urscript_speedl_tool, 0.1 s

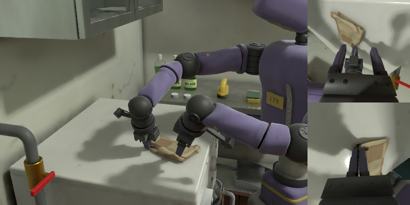R -29 485 877, 8 89 46, 46 -44 77, 2. L 76 424 761, -13 82 56, -54 41 -74, 50. Camera 1358, -1 37 93, 100 2 0

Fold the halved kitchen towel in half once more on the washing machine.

speedl(in_tool([0.000, 0.000, 0.000, 0.00, 0.00, 0.00]), a=5) # right
rq_move(255) # right
speedl(in_tool([0.001, -0.001, -0.004, 0.00, 0.00, 0.00]), a=5) # left
rq_move(68) # left
